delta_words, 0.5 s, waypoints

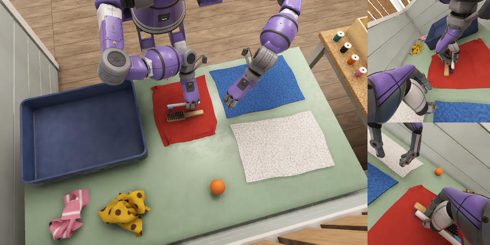R 46 986 488, 0 100 0, 21 0 -98, 6, tips 15 35 125, 21 56 126, 4 56 125, -12 55 122. L 210 927 477, 0 100 0, 72 0 70, 32, tips 15 -23 124, 21 -70 125, 4 -70 126, -13 -71 122. Base. Camera 1040, 1 93 37, 100 -1 0

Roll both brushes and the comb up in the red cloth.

R down 8 tipnear 8 tipright 2 close 6t499518494i499488495m499497499r500497499 L right 1 near 1 close 1t500501500i500500501m500499500r500499500 B499500500
